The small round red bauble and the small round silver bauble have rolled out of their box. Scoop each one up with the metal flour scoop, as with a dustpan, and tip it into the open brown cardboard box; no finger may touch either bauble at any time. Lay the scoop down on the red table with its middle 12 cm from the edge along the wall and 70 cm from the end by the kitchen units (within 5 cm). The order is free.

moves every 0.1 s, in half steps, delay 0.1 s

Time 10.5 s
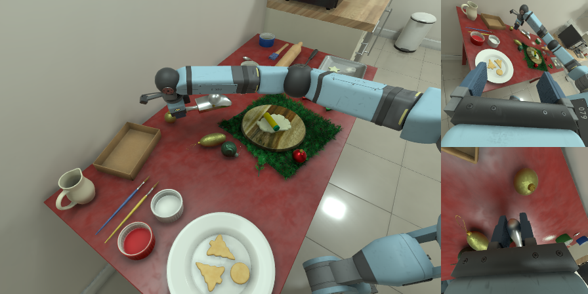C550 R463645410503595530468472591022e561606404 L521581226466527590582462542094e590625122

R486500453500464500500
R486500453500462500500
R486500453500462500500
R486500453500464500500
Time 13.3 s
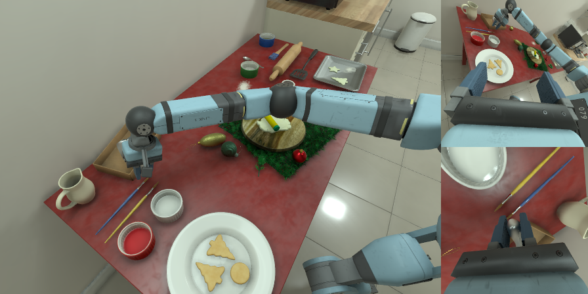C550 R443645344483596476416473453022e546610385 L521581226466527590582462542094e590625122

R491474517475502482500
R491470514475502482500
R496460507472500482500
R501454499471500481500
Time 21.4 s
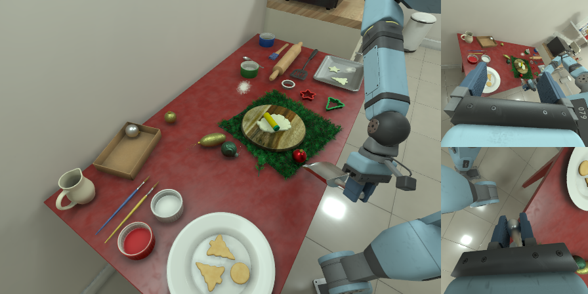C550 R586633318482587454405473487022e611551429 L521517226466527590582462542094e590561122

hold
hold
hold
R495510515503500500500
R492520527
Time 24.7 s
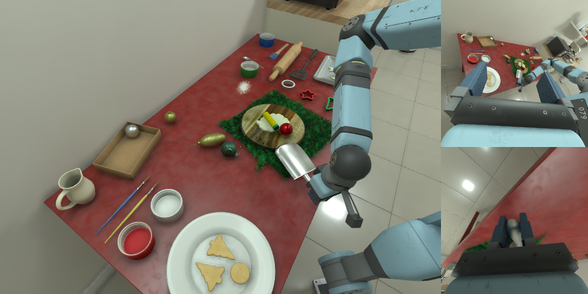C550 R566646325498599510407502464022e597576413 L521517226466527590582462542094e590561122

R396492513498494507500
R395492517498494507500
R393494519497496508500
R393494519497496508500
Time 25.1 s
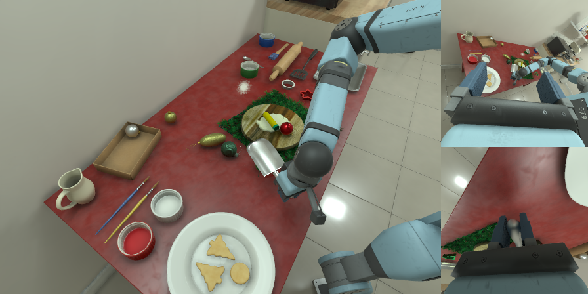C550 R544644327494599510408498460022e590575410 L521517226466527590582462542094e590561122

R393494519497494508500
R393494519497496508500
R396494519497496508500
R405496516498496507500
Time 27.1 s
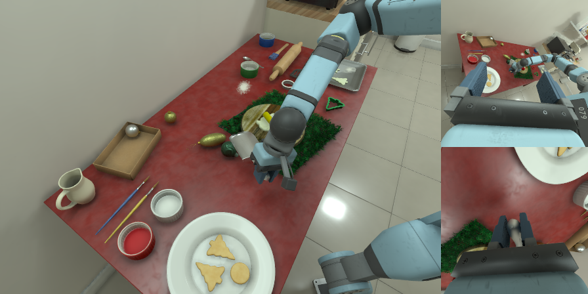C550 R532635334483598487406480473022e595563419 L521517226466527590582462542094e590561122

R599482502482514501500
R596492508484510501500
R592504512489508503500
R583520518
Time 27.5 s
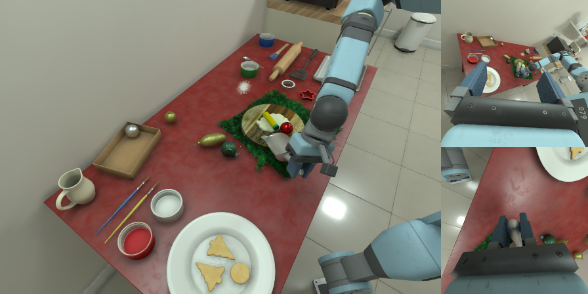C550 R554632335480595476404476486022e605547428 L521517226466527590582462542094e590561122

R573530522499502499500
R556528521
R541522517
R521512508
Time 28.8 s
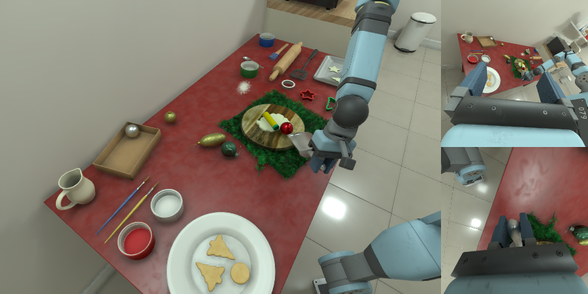C550 R570637343486597478401486499022e609538431 L521517226466527590582462542094e590561122

R475484521505524473500
R474484519502526473500
R474486519501526472500
R475490521499524473500
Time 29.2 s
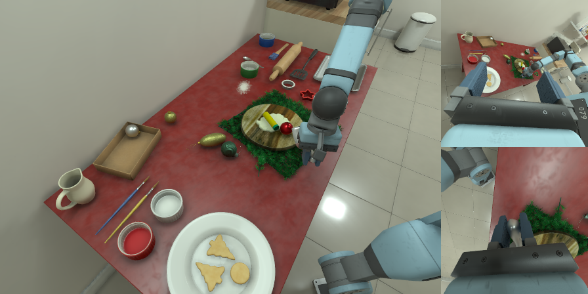C550 R564634348503598481402506518022e607538431 L521517226466527590582462542094e590561122

R475494521499524473500
R473500521496526473500
R471504522495526474500
R473508523495526474500
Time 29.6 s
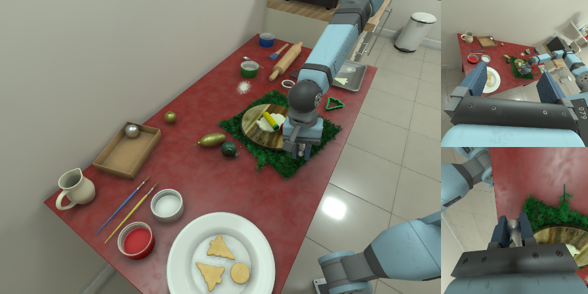C550 R558633352519595476411527536022e606540430 L521517226466527590582462542094e590561122

R474512522492526474500
R471514522491526476500
R471514522489526477500
R471514522486526477500
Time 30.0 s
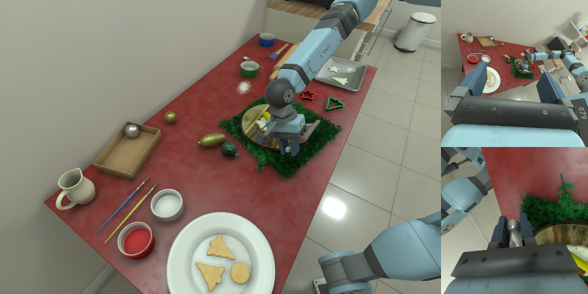C550 R552635357531588465427546550022e605544429 L521517226466527590582462542094e590561122

R473512523486526477500
R471512522485526478500
R470514520484526480500
R470514520482524481500
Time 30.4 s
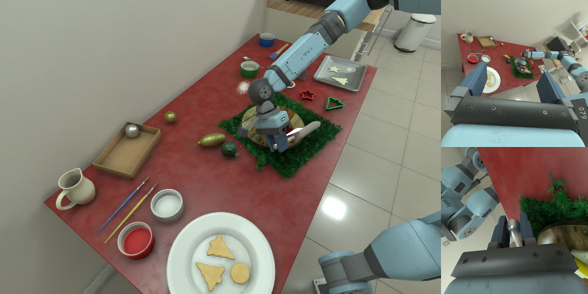C550 R545638362537577448447563557022e604550427 L521517226466527590582462542094e590561122

R470512520482524481500
R468512522481526483500
R468512522479526484500
R470512520478526485500
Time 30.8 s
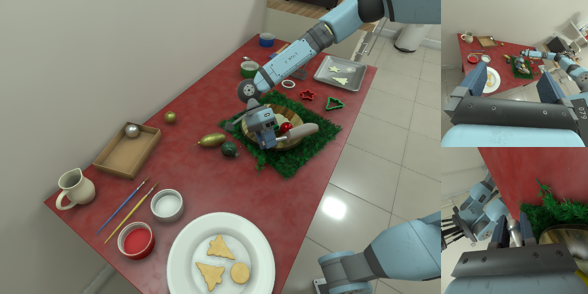C550 R538641367535563431468577554022e603557424 L521517226466527590582462542094e590561122

R471514519479524487500
R478522518485516490500
R487530515490508496500
R493520510
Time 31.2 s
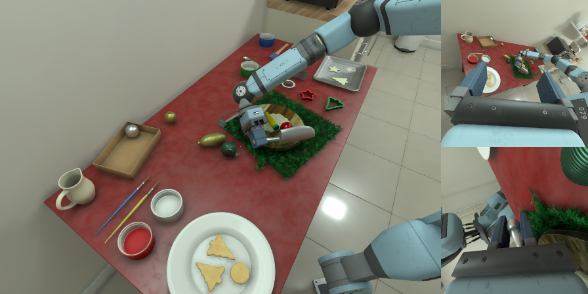C550 R533645371528550418482587547022e602565421 L521517226466527590582462542094e590561122

R498506504499500499500
hold
R501500499
hold
hold
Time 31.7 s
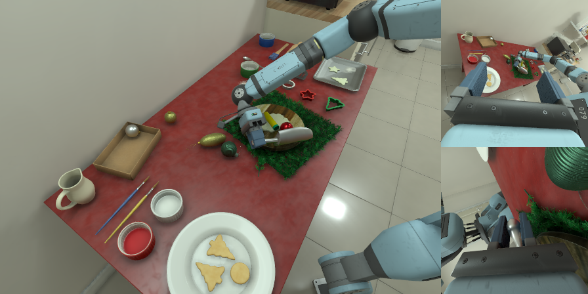C550 R532647372528548417483587545022e601568419 L521517226466527590582462542094e590561122

R500508503500502497500
R498516504
R497518508499502499500
R497514511
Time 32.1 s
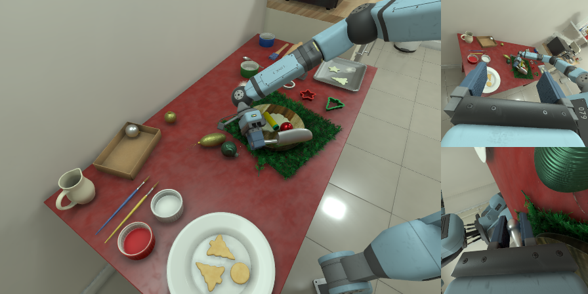C550 R532649372528548417485588545022e601570418 L521517226466527590582462542094e590561122

R495508513
R495504515500498503500
R494502517
R494502517
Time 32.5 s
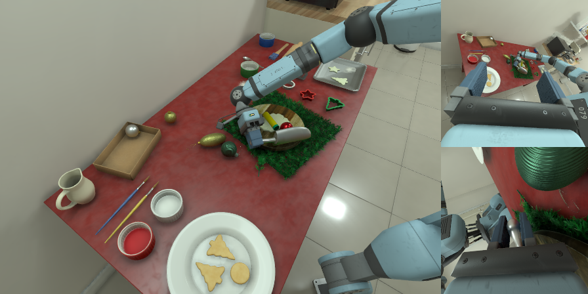C550 R531651375528547417487588546022e600571417 L521517226466527590582462542094e590561122

R495502518
R495502518
R494502517
R494502517
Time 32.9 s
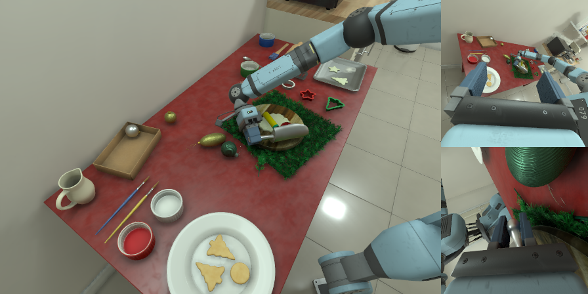C550 R530651379528547417487588546022e599571416 L521517226466527590582462542094e590561122

R492500518
R494500520
R495502518
R495502515501498504500
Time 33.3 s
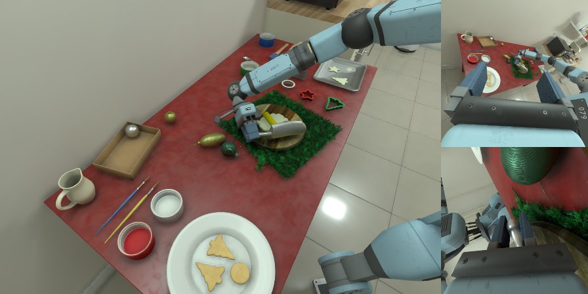C550 R529651383528547417487588546022e598572416 L521517226466527590582462542094e590561122

R497502508507498507500
R499504501514500509500
R500504497518500510500
R500504497518500510500
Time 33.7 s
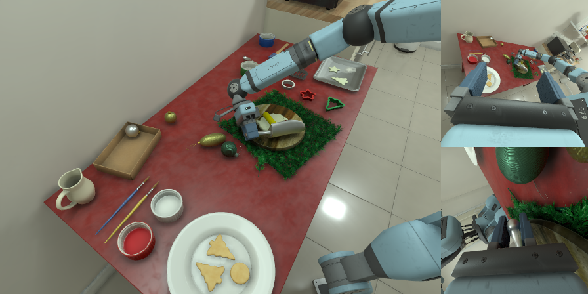C550 R529651384527554420485584552022e598570417 L521517226466527590582462542094e590561122

R500504497521500510500
R502504496522498509500
R500504494524498508500
R502504493527500508500
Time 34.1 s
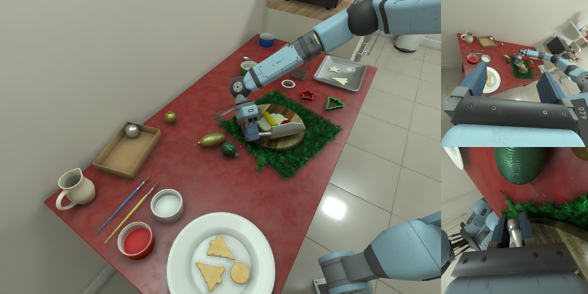C550 R529652383524568431481573565022e600564420 L521517226466527590582462542094e590561122

R502500493527502508500
R502498493528502506500
R502498493530500505500
R502496493531500504500
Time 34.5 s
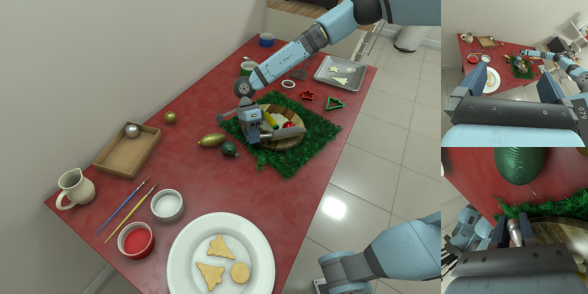C550 R529652381519583447477556580022e601558423 L521517226466527590582462542094e590561122

R502494493532500502500
R502494493532500502500
R502492493532500505500
R503488494532500505500
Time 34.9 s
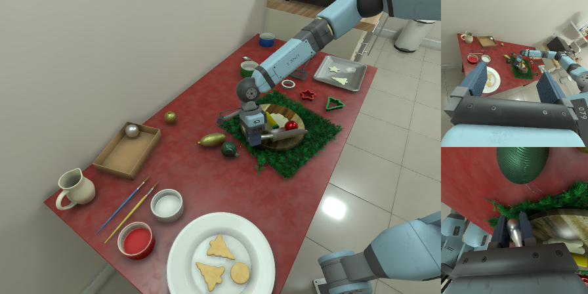C550 R529651380516594469476534591022e600554425 L521517226466527590582462542094e590561122

R503484497532498502500
R501480499532498502500
R501480499532498505500
R501480499532498505500
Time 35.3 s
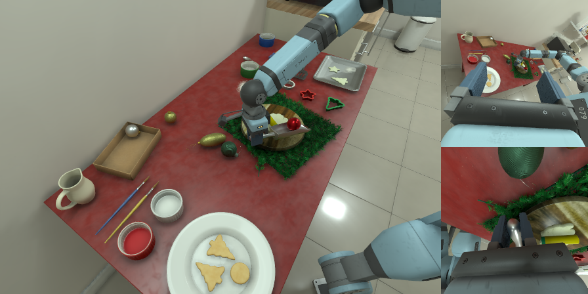C550 R530648379512599493474510596022e599551425 L521517226466527590582462542094e590561122

R501478499532498502500
R501478499531498504500
R501484499525500503500
R500488500518500502500
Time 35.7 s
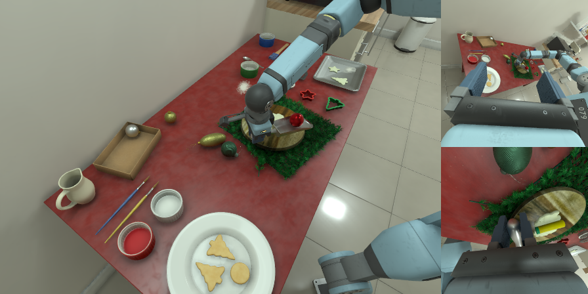C550 R530643379508598517473486595022e598551425 L521517226466527590582462542094e590561122

R500494500
hold
hold
L500502500
R500498500 L500504500
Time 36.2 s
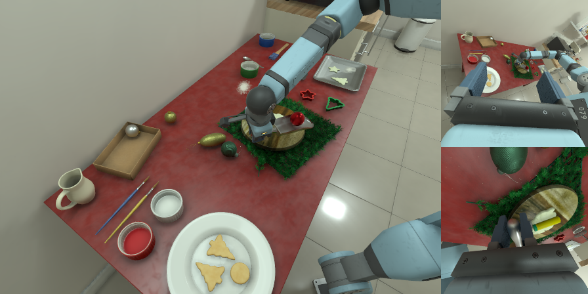C550 R530642379507597522473481594022e597552424 L521517226466527590582462542094e590561122

Re500500503 L500510500e500510500
Re501504504 L500514500e500516500
Re501508504 L500518500e499520501
Re503510506 L500522500e500522500
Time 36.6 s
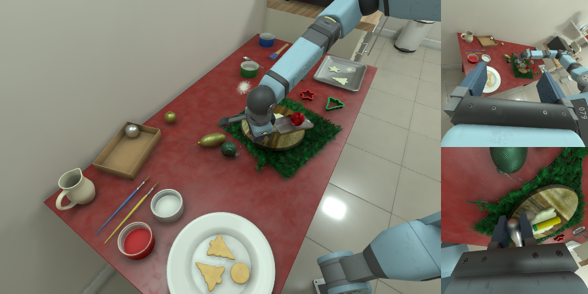C550 R530642379507597522473481594022e597553424 L521519226466527590582462542094e590563122

Re503512506 L500528500e500528500
Re504512507 L500530500e500530500
R500498500e504514507 L500532500e500534500
R501498499e504518507 L500536500e500536500
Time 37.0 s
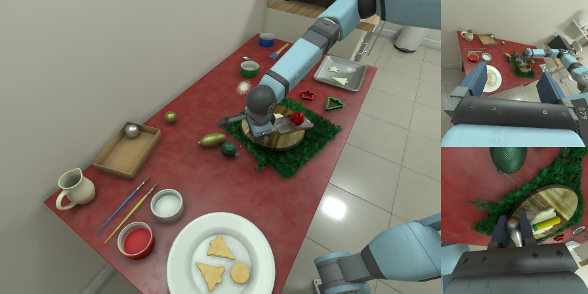C550 R530642379507597522473481594022e598555426 L521526226466527590582462542094e590569122

Re506518506 L500538500e500538500
Re506518506 L500540500e501538499
Re506518506 L500542500e501540499
R500498500501500499500e506520506 L501544499e501542499
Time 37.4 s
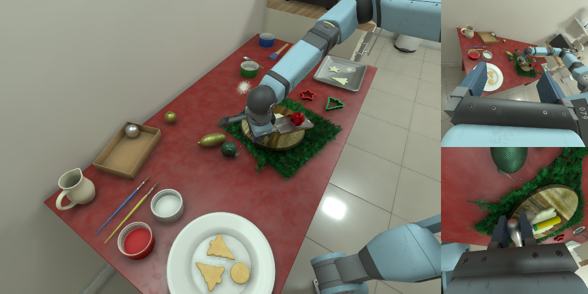C550 R530642379507597522473481594022e599559427 L521535226466527590582462542094e590577122

Re506522506 L501544499e501542499
R500500500e506522506 L500542500e500542500
Re506520506 L500542500e499542501
Re507524504 L500540500e499542501
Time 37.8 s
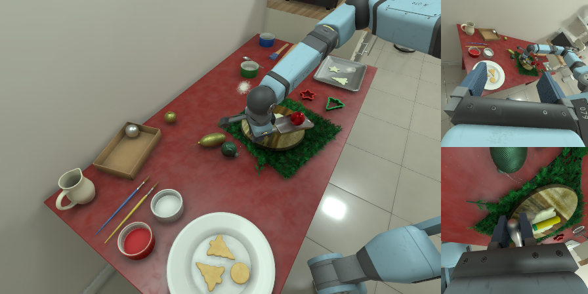C550 R530642379508597523473480594022e600564428 L521544226466527590582462542094e591587122

Re507524504 L500538500e499540501
Re507522504 L500536500e499538501
Re506522503 L500534500e499536499
Re506524503 L500532500e497534500
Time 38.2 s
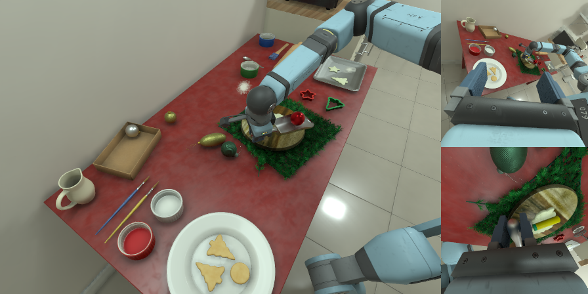C550 R530642379508597522473480594022e601569429 L521553226466527590582462542094e591596122

Re506522503 L500528500e497530500
Re504518502 L500522500e497524500
R500502500 L500518500e500518500
Re501510501 L500514500e500514500
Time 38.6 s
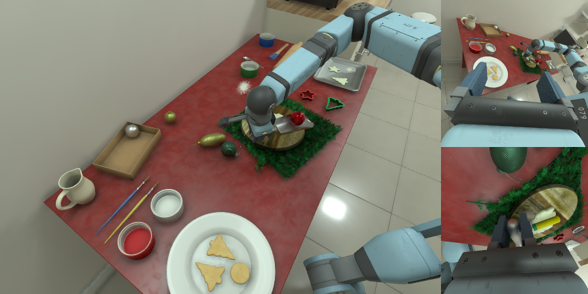C550 R530642379508597523473480594022e602573430 L521558226466527590582462542094e590602122

L500510500
L500506500
hold
hold
R487502495500492500500
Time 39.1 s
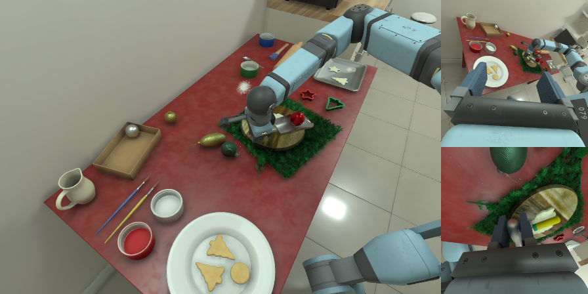C550 R530642379508597522473480594022e602574430 L521560226466527590582462542094e590604122

R473502489500484500500
R457502483501474499500
R444502479503468500500
R438502476501466501500
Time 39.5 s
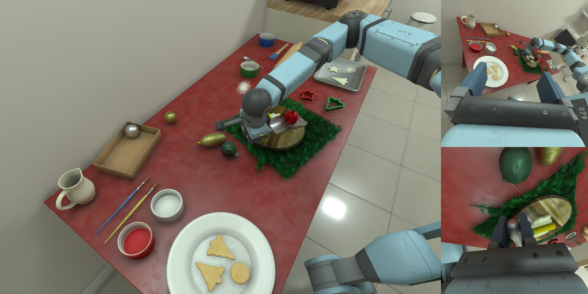C550 R525642377505597523461480590022e598579428 L521560226466527590582462542094e590604122

R438502476501464501500
R438502476501462501500
R438502476501462501500
R436502476501464501500
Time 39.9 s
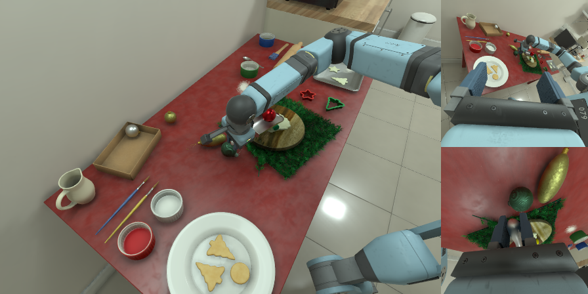C550 R511643371497597525438479576022e590589423 L521560226466527590582462542094e590604122

R437504474501464501500
R437504474500462503500
R437502474500462503500
R438502476501464501500
